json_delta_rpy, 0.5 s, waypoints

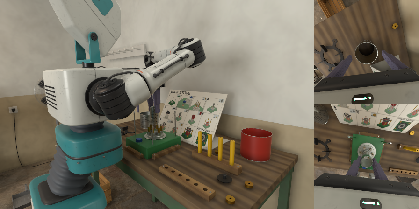R 394 29 198, 0 0 -100, 0 -100 0, 43. L 568 335 126, 0 0 -100, 97 -26 0, 118. Base. Camera -178 -694 398, 62 76 -18, 77 -64 -3

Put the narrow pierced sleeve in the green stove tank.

{"right": {"position": {"x": 1.1, "y": -0.9, "z": -32.7}, "grip": 0.26}, "left": {"position": {"x": 0.1, "y": -0.1, "z": -0.2}}, "base": {"forward": -0.1, "left": 0.0, "turn_left": 0.0}}
